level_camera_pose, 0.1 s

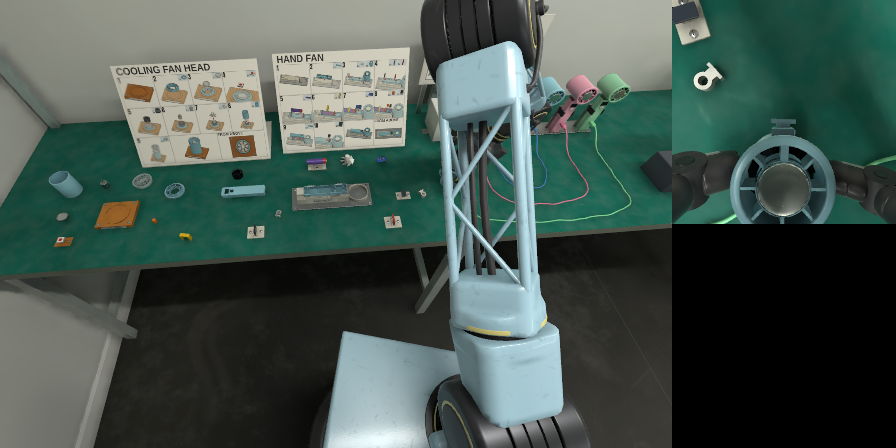R 355 743 682, -32 94 12, 29 -3 96, 50, tips 0 -39 164, 30 98 175, 0 35 161, -30 98 175. Camera 796, 0 83 55, 100 0 0
R589686421468594512529497596050t500500500i500500500m500500500r500500500

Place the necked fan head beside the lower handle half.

R589682421469594513529496596035t500504500i500498500m500495499r500498500
